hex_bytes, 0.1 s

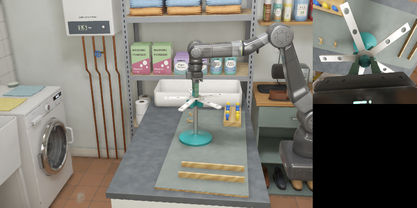R 169 559 1595, 0 100 0, 12 0 -99, 31. Base. Camera 819, -1 36 93, 100 4 0

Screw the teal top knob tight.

8038038017FF80380895E800800800
